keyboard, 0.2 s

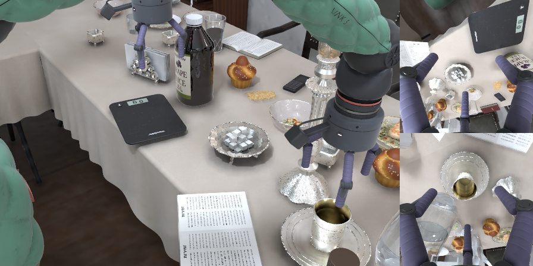R 228 467 523, -1 100 0, -76 -1 65, 102. L -100 394 855, 0 100 0, -59 0 81, 102. Camera 646, 0 57 82, 100 0 0

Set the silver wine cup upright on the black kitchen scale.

R> f17 s1 q1
